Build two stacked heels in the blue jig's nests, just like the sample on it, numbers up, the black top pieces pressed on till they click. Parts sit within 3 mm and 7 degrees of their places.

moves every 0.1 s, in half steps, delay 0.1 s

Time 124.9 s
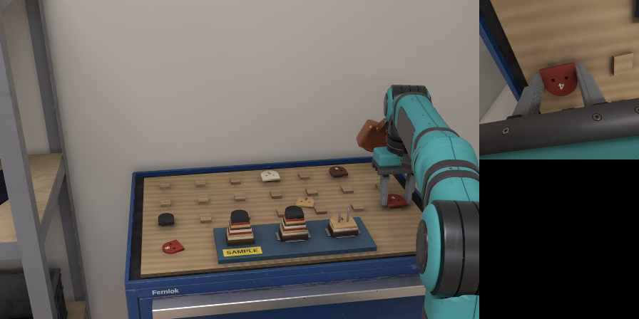C526 R588671538500600500401500486046

R459402458
R430406433
R407428412
R393458400
R391480397
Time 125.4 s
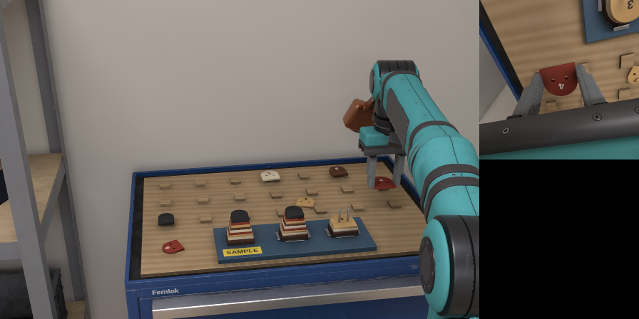C526 R576654526500600500401500486046

R396494401
R405500409
R430508433
R455516456
R479516478
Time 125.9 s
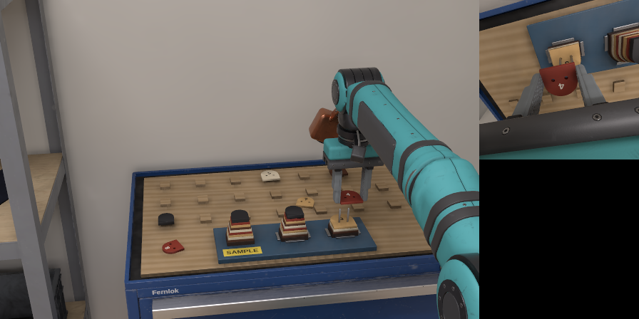C526 R556653508500600500401501486046

hold
hold
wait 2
R499502498
R499504498
R500508497
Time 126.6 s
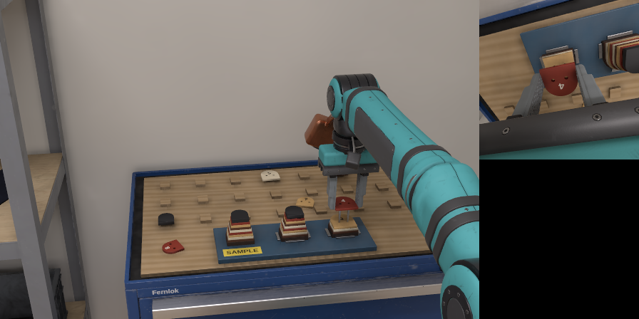C526 R554655506500600500401500486046

R500510497
R500514497
R500520497502500499500
R500530497
R500538497
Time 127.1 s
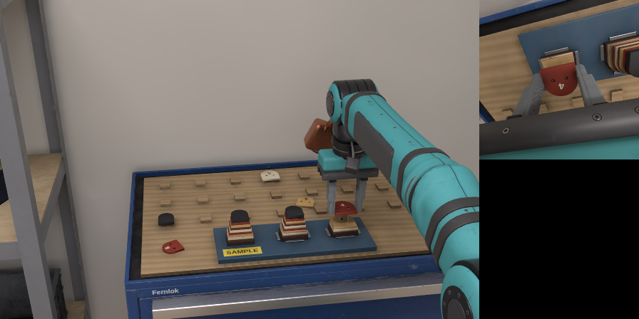C526 R554658506500600500401500486046

R502532499
R502522499
hold
hold
hold
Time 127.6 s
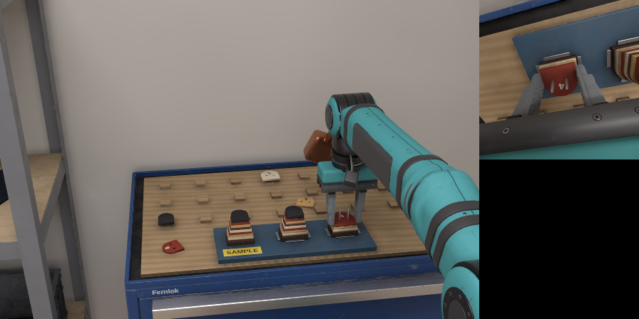C526 R554665506500600500401500486046

hold
R499498498500500500511
hold
hold
hold
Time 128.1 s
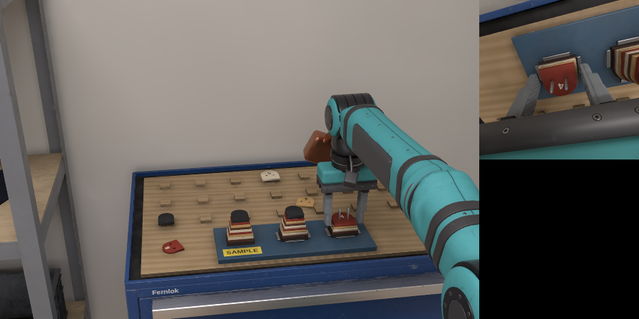C526 R554665506500600500401500486057

R502488499
R498472501501498502500
R490452517501486502500
R477434542500468500500
R458438574500448500500
R442456603500430500500
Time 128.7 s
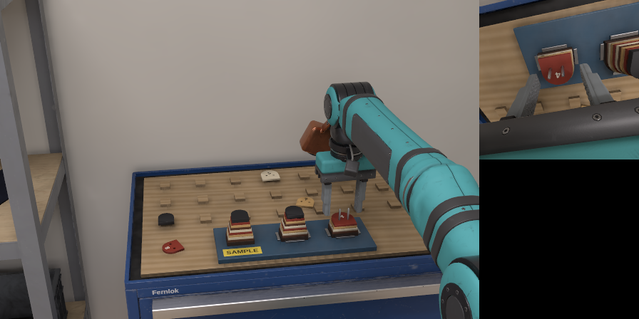C526 R553658509500600501402500479057

R432478620500416500500
R427492629500410500500
R426498632500408500500
R426498632500408500500
R426500632500408500500
